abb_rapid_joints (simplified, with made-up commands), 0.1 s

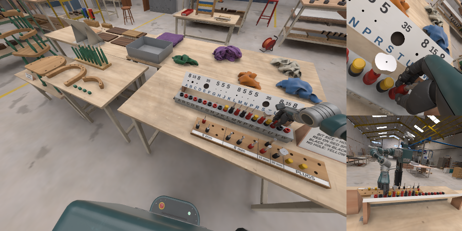R joints 80 72 -97 88 59 -43 46, 591 -436 90, 2 -2 -100, 97 -26 2, 10, tips 15 32 124, 25 55 126, 6 58 125, -10 43 56, -22 42 51. Torso joints 740. Base. Camera 125 11 614, 60 13 -79, 22 -98 0
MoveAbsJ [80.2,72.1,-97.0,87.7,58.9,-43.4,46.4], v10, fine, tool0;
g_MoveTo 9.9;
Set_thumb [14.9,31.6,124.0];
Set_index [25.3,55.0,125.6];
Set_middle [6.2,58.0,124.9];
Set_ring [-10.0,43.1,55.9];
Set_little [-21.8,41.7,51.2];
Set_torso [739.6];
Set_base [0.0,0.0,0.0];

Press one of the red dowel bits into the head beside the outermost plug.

MoveAbsJ [79.3,71.7,-97.3,87.0,58.5,-42.5,46.7], v50, fine, tool0;
g_MoveTo 0.0;
Set_thumb [18.9,57.3,114.1];
Set_index [21.0,41.0,119.7];
Set_middle [5.5,46.3,119.3];
Set_ring [-10.2,43.4,55.6];
Set_little [-21.1,40.8,52.0];
